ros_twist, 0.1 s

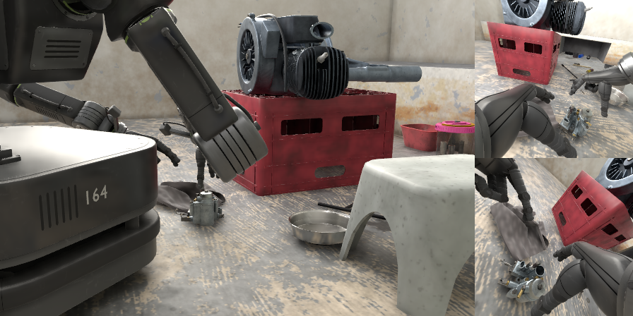R 444 -134 110, 0 0 -100, 98 20 0, 81, tips 13 -11 103, 20 89 104, 5 90 105, -8 34 55, -18 33 50. L 420 -13 136, -13 -73 -67, -98 18 0, 81, tips 13 11 103, 20 -89 104, 5 -90 105, -9 -34 56, -18 -32 50. Camera -521 -758 409, 85 48 -21, 49 -87 0

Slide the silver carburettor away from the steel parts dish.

right_twist: {linear: {x: 0.010, y: 0.019, z: 0.020}, angular: {x: -0.05, y: -0.03, z: 0.41}}
right_gripper: {position: 0.081}
right_thumb: {thumb_x: 0.000, thumb_y: 0.000, thumb_z: 0.000}
right_index: {index_x: 0.000, index_y: 0.000, index_z: 0.000}
right_middle: {middle_x: 0.000, middle_y: 0.000, middle_z: 0.000}
right_ring: {ring_x: 0.000, ring_y: 0.000, ring_z: 0.000}
right_little: {little_x: 0.000, little_y: 0.000, little_z: 0.000}
left_twist: {linear: {x: 0.000, y: 0.000, z: 0.000}, angular: {x: 0.00, y: 0.00, z: 0.00}}
left_gripper: {position: 0.081}
left_thumb: {thumb_x: 0.000, thumb_y: 0.000, thumb_z: 0.000}
left_index: {index_x: 0.000, index_y: 0.000, index_z: 0.000}
left_middle: {middle_x: 0.000, middle_y: 0.000, middle_z: 0.000}
left_ring: {ring_x: 0.000, ring_y: 0.000, ring_z: 0.000}
left_little: {little_x: 0.000, little_y: 0.000, little_z: 0.000}
